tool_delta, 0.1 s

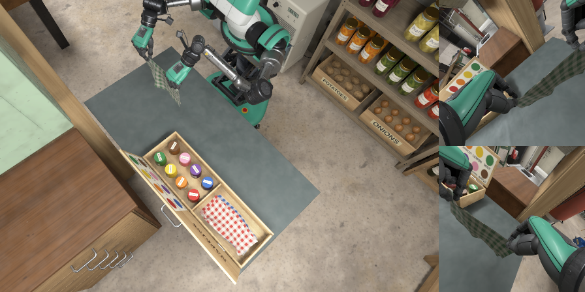R -263 1028 828, 7 99 -12, -59 -6 -81, 0, tips 15 43 125, 16 57 125, 7 45 62, -10 43 56, -22 42 51. L -142 1031 690, -5 100 -3, 80 6 59, 0, tips 12 -36 124, 18 -48 125, 6 -45 63, -10 -43 56, -22 -42 51. Base. Camera 1264, 4 93 37, 100 -5 0

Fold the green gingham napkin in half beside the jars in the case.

R498510499500500500501t501510496i501492497m500500500r500500500l500500500 L498491499500500500500t504489497i501511495m500500501r500500500l500500500 B500500500
